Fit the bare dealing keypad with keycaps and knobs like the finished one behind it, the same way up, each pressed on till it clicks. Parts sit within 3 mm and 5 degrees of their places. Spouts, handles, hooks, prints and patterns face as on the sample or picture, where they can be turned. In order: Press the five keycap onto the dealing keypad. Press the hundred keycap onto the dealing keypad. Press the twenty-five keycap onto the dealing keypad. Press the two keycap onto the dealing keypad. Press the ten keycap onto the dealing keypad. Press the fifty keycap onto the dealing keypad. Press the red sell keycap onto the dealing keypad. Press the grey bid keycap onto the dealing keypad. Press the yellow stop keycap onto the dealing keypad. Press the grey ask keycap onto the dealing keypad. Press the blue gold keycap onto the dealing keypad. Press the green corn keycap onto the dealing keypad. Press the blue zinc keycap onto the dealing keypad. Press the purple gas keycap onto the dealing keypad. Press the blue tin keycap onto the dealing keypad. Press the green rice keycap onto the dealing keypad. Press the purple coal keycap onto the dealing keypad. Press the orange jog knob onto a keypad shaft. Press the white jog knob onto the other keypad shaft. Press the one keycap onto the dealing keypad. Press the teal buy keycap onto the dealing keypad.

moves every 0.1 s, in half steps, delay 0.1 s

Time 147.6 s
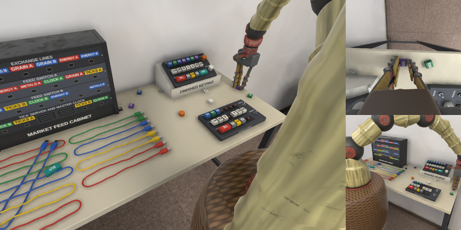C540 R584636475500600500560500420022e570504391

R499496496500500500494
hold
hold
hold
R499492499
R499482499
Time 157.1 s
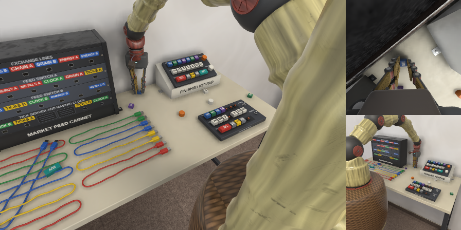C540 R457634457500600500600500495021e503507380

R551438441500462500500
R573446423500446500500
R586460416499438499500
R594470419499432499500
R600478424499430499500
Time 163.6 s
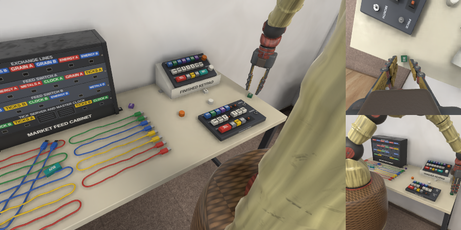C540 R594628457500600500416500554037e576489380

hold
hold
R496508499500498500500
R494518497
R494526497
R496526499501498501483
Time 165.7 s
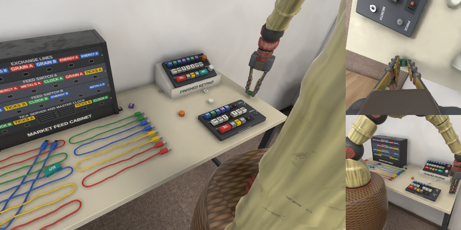C540 R592630456500600500416499554022e575490381

R440454439499524499500
R430470429500528500500
R428480427499530501500
R428488427499532501500
R430494432499530501500
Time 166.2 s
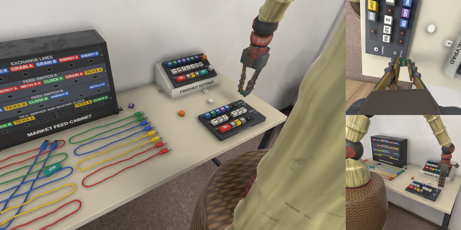C540 R575621439500600501431500573022e566475369

R435504434497526500500
R447510446499522501500
R465514462499516501500
R480512480499508501500
R494508491
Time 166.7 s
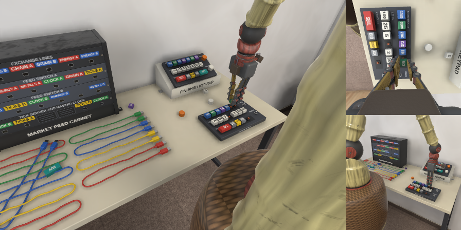C540 R562623426500600500447500585022e559470363

hold
hold
hold
hold
hold
R499500499
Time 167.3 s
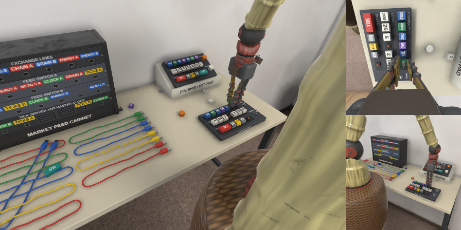C540 R561624426500600500447500585022e558470363

R500504497500502500500
R500508497
R500510497
R500510497
R499510499
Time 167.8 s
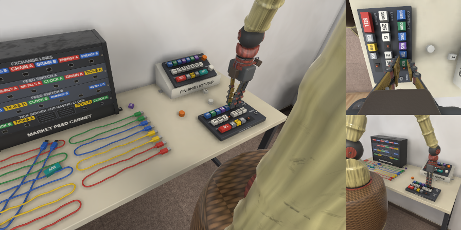C540 R561627426500600499448500585022e558472365

R499512499
R500514497
R499520493
R500524492500500500500
R499522490
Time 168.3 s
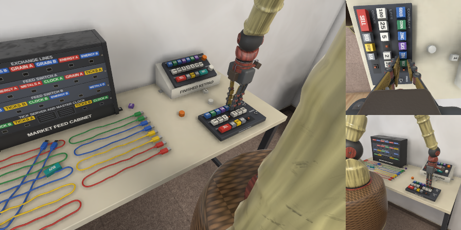C540 R562629426500600500448500585022e559474366

hold
hold
R499510493499500499510
R499498496
R499496496
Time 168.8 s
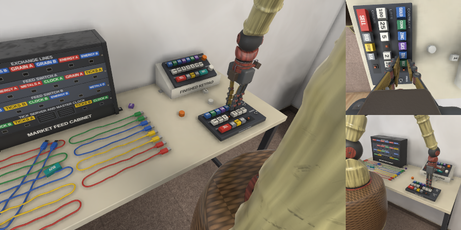C540 R562629426500600500448500585022e558474366

hold
hold
R500490497
R500482497
R494470497501504501504
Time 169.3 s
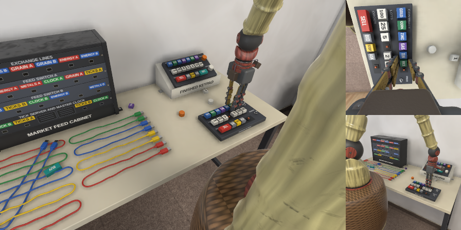C540 R561629426500600500448500585032e558473366

R467458498501518501500
R435454499500536500500
R404462502499554499500
R385474503497566500500
R378482502499570501500
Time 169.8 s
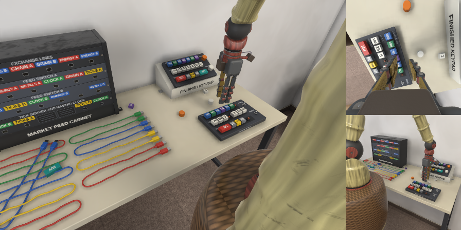C540 R546619426501600500476500597036e552468361

R378486502499572501500
R380490500500572500500
R381494502501570501500
R380496503500570503500
R381498502500572503500
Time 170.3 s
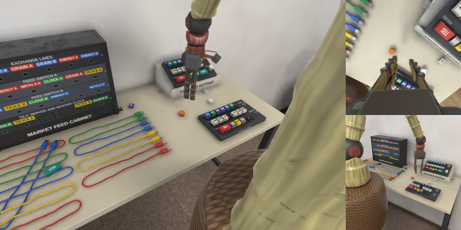C540 R514617427501600500540499592036e535468360

R380500503500572503500
R381504502499570501500
R383506503499570501500
R381510505501572501500
R383514503501572501500
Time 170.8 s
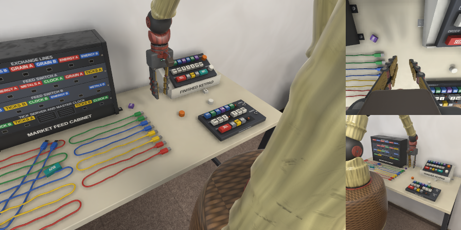C540 R481619428501600500588499548036e518474362

R384516502500570503500
R395524502500564503500
R414530504500554503500
R445530501500534503500
R473524501501518501500
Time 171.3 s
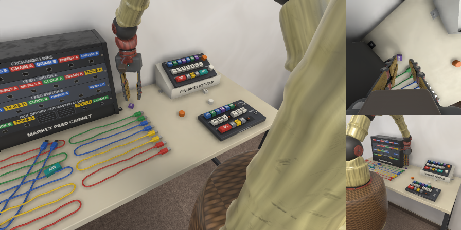C540 R453625429501600499600499493036e502486364

R494512500
hold
R504496499500500503500
hold
hold
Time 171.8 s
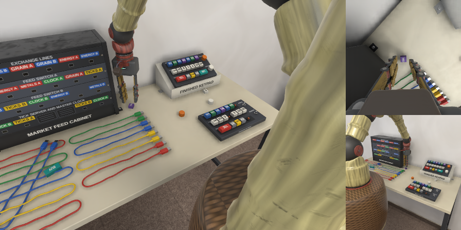C540 R451628429500600500599500488036e500490365

hold
hold
R504496499
R506496500
hold
hold
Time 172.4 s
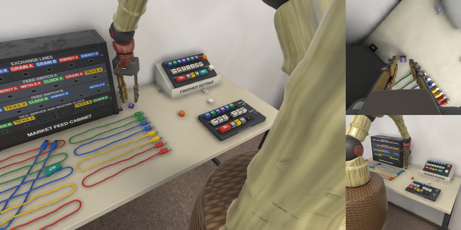C540 R452628429500600500599500488036e500490365

hold
R503506497500498500500
R503518497500496500500
R503526497
R501526499501498501484
R503520497
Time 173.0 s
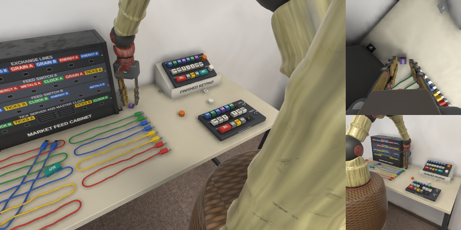C540 R452633429500600500600500490036e499492366

R501510499
R501502499
hold
R504496499500500500482
hold
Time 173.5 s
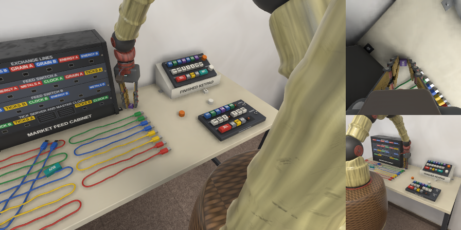C540 R452636429500600500600500491023e498494367

hold
R501496499
R501494499
R501482499
R507468499
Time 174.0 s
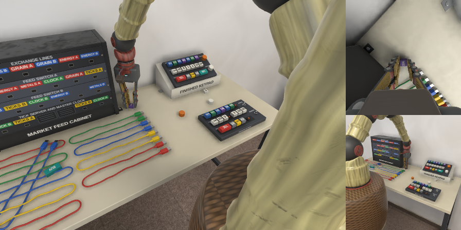C540 R452635429500600500600500491022e498494367

R527450499500506500500
R554440498500512500500
R583442499500518500500
R605454498499524499500
R613468498499526499500
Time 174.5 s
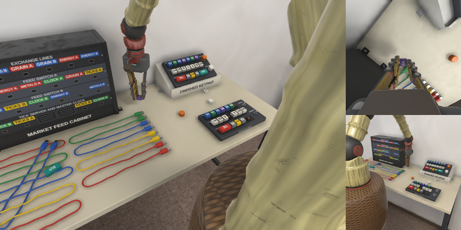C540 R465623429500600501598501481022e506483364

R613474501499526499500
R615480500499526499500
R616482498500526497500
R617486497500528497500
R617488497499528499500
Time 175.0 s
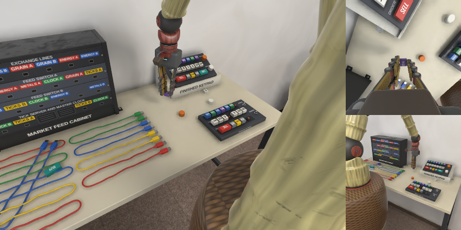C540 R495617429500600500591500458022e523473362

R617490500499526499500
R617492500501526499500
R617496500501526499500
R616498498499526499500
R617500500499526499500
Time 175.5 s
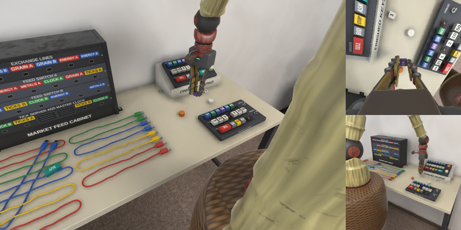C540 R526616429499600500577501437022e539468361

R617504500500528497500
R616508498500528497500
R612510500500526497500
R603518499501524499500
R592522499501520499500
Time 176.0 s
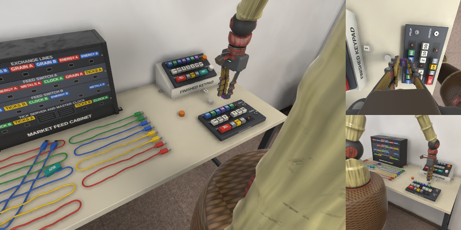C540 R556618429499600500560500420022e554468362

R562524498500514497500
R531522500500508497500
R508512500
R500502497
hold
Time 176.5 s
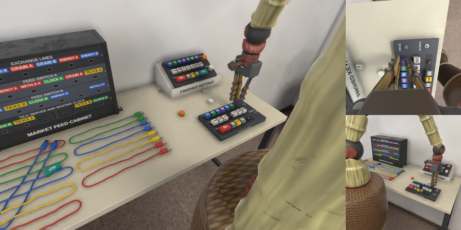C540 R568624430500600500552500415022e562472365

hold
hold
hold
R497498497
R494498497
hold
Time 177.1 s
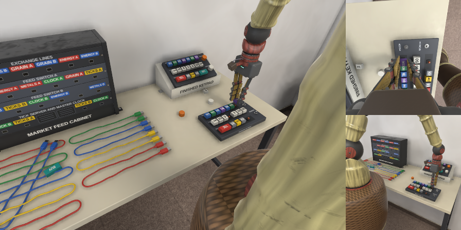C540 R568624429500600500552500415022e561472365

hold
hold
R500500497
R501504499
R501508499
R500510497
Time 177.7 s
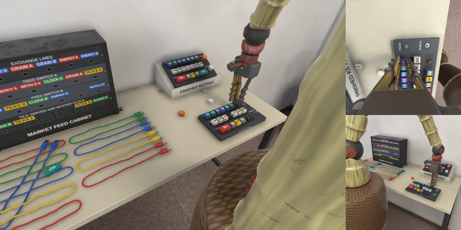C540 R567625429500600500552500415022e561472366

R500510497
R500510497
R500512497
R499516496
R499518493
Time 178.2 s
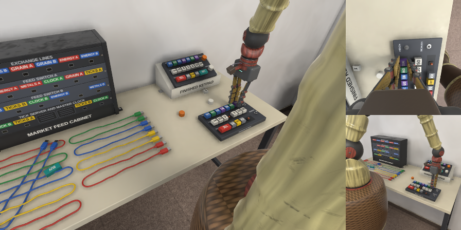C540 R567628429500600500552500415022e562474367

R500522492
R499522490
hold
hold
R499510493499500501510
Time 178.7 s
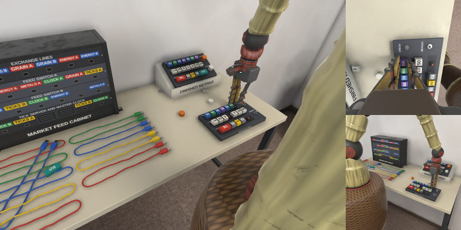C540 R567629429500600501552500415022e562475368

R500498494
R500496497
hold
hold
R500492494
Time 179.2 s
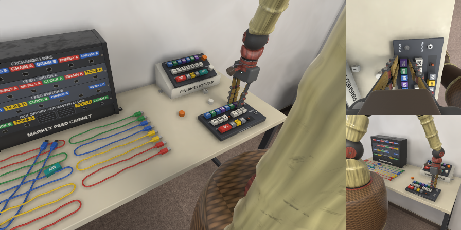C540 R567629430500600500552500415032e562475368

R499484496
R494474497500500500508
R475464494
R451460490
R422466484
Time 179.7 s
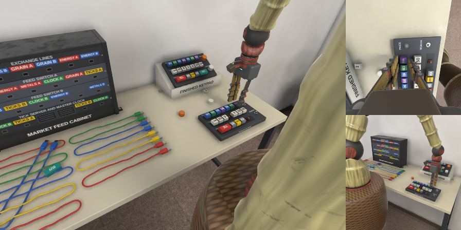C540 R565625429499600500552500415032e561472365

R403478481
R396490479
R397494481
R397498481
R397502478
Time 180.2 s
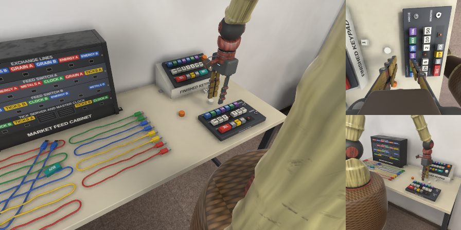C540 R541620425500600500552500415040e548467361

R398508479
R401514479
R410520482
R427524485
R455524491
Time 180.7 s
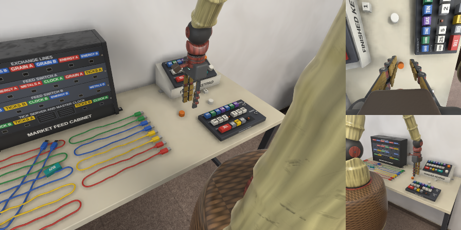C540 R514623420501600500552500415040e533470360

R480522494
R496512499
R501502499500498500500
hold
R501496499500500500500
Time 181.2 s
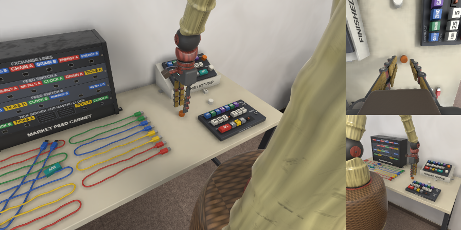C540 R508628418500600500552500415040e529473362

R501500499
R504508499
R506518497
R504526496
R503526497501500501480
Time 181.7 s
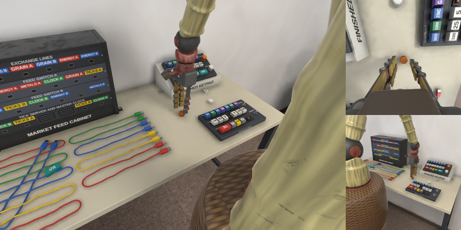C540 R508630418500600500552500415040e528474363

R503520497
R504512499
hold
hold
R501496499
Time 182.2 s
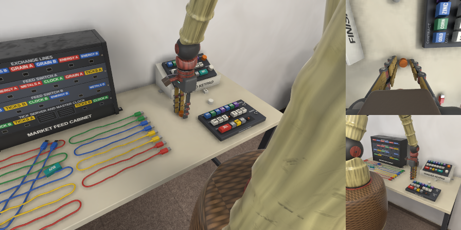C540 R508636418500600500552500415039e528478365

R501498499500500500483
hold
hold
hold
hold
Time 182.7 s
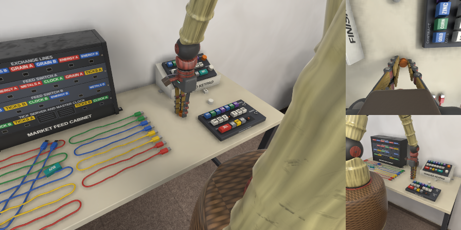C540 R508636418500600500552500415024e528478365

hold
R501492499
R501480499
R511460500
R528442503
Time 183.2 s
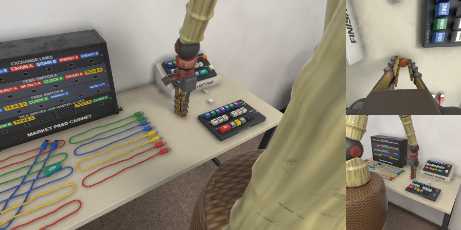C540 R508634418500600500552500415024e528477364

R554436509
R579444515
R597458519
R604470521
R606478519
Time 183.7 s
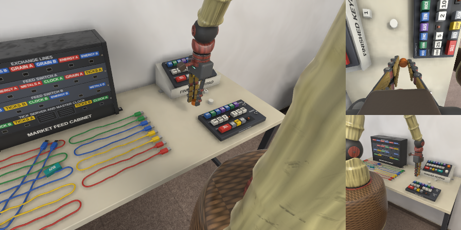C540 R524621421499600501552501415024e539468359

R606482519
R607486521
R607492521
R607498521
R607504521
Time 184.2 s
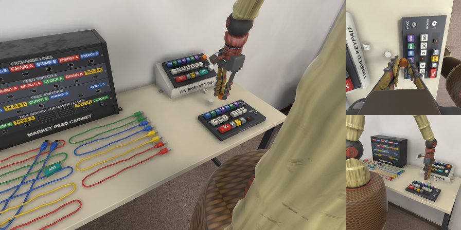C540 R552617427499600500552500415024e554466360

R600510519
R589516516
R566520510
R537522506
R514516500501500499500
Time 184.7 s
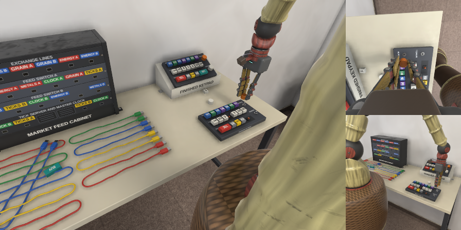C540 R577621432499600500552500415024e566471365

hold
hold
R499496499
hold
R499500499
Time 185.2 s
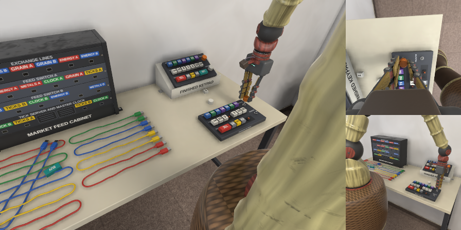C540 R579623432500600500552500415024e567473366

R500504497
R500510497
R500512497
R500514497
R499514499
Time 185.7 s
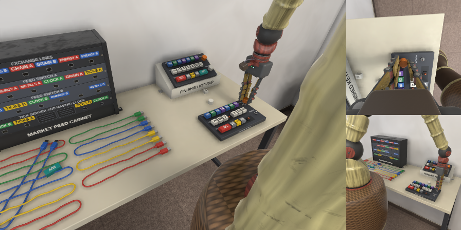C540 R579626432500600500552500415024e568474368

R499516496
R497520494
R497526491
R497528489
R499518487
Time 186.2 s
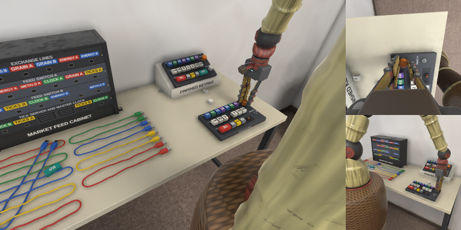C540 R578629432500600501552501415024e568477369

R499524487
R499526484
hold
hold
R499512490496500501510
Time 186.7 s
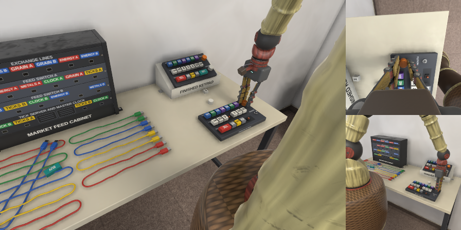C540 R578630432500600502552502415024e568477369

R500498492496500501512
R499496493
hold
hold
R500494494
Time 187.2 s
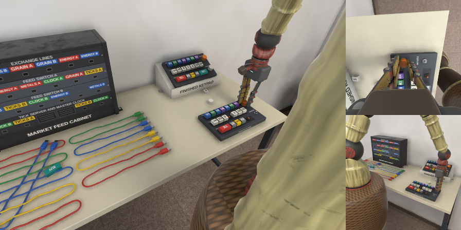C540 R578630432499600500552501415027e568477369

hold
R499494499
R499488499
R496476499500500500504
R476468504
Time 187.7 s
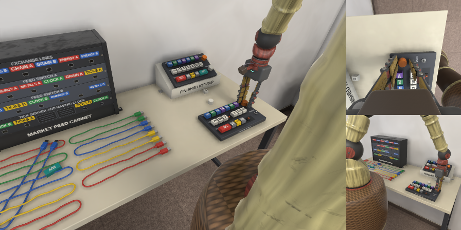C540 R579629432499600500552500415036e568476369

R450466509
R423474516
R408486520
R401498522
R404506522
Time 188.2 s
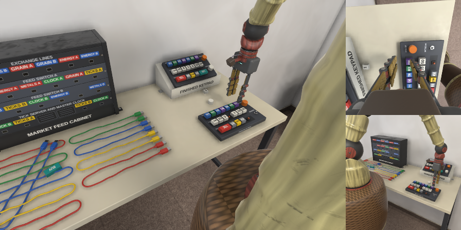C540 R564623435499600500552500415040e560473368

R414512518
R429516514
R455516508
R477516503
R493508501
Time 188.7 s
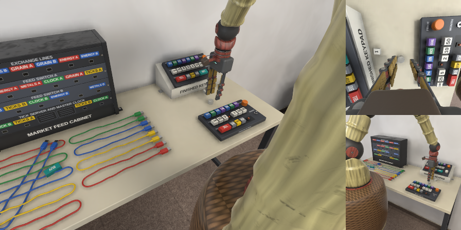C540 R543627440500600499552500415040e549477372

hold
hold
hold
hold
R501510499
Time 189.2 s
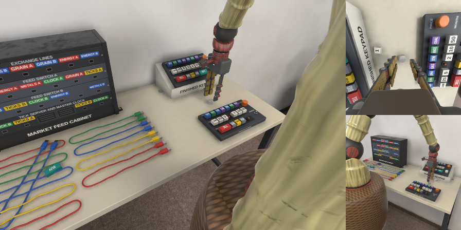C540 R542628441499600500552500415040e548478373

R503520500501500499500
R503528500
R500526500500500500479
R501520499500500500500
R501512499
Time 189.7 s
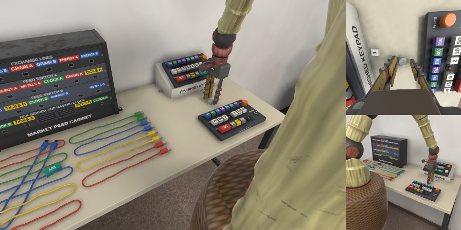C540 R543634441500600500552500415040e548482375

hold
R500498497
R500496497500500500481
hold
hold
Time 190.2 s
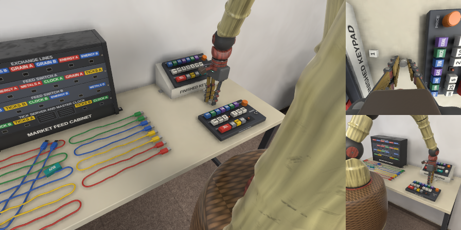C540 R543636441500600500552500415025e548484376

hold
hold
hold
R500494497
R500484497
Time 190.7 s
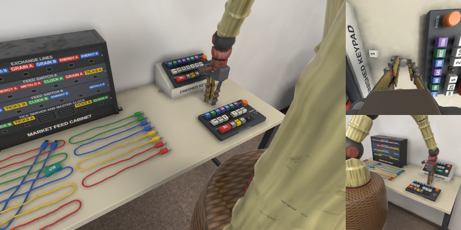C540 R543636441500600500552500415024e548484376

R503470497
R516450490
R536438479
R563440467
R582454455
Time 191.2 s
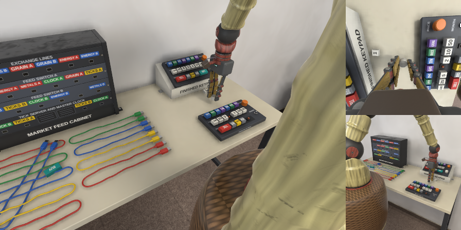C540 R546627439500600500552500415024e550477371

R594468450
R597478450
R597488450
R595496448
R588504450
